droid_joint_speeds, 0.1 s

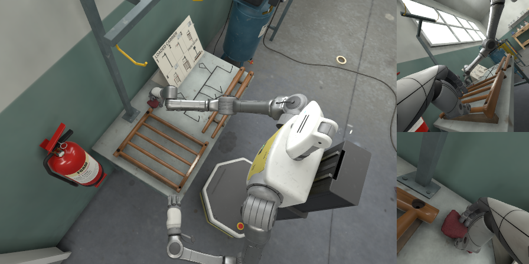R joints 46 9 -30 43 5 -49 44, 816 -168 18, 3 -1 -100, 99 -12 3, 38, tips 14 23 134, 25 78 135, 6 77 134, -11 73 132. L joints -25 26 17 103 -69 71 90, 359 318 141, 39 -55 -74, -43 61 -67, 24, tips 15 -29 134, 25 -69 135, 6 -69 136, -11 -70 131. Torso joints 594. Base. Camera 286 440 1373, 12 -38 -92, -86 -50 9

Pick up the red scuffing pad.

[0.00, 0.00, 0.00, -0.01, 0.00, 0.00, 0.00, 0.78, 0.000, 0.000, 0.000, 0.000, 0.000, 0.000, 0.000, 0.000, 0.000, 0.000, -0.018, -0.003, 0.02, -0.02, -0.04, -0.01, -0.03, -0.03, -0.01, 0.83, 0.000, 0.000, 0.000, 0.000, 0.016, -0.001, 0.000, 0.018, 0.000, 0.000, 0.017, 0.000, 0.000, 0.000, 0.000, 0.00]
